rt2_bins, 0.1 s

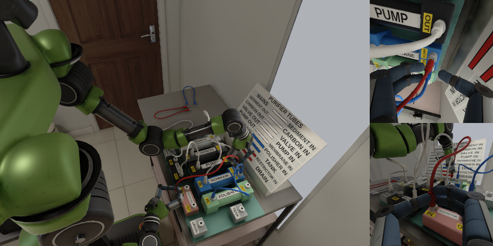R 344 -55 972, 89 44 8, 44 -90 9, 4, tips 0 -9 125, 12 11 131, -12 12 132. L 642 -50 970, -14 -28 -95, 99 2 -15, 24, tips 0 21 129, 12 -20 131, -12 -20 131. Base. Camera 199 -462 1757, 28 66 -70, 92 -39 1

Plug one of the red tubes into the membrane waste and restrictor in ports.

0 128 128 128 128 128 128 255 128 128 128 128 128 128 128 128 128 128 128 128 141 114 128 210 128 128 128 128 128 128 128 128 128 128 128 128
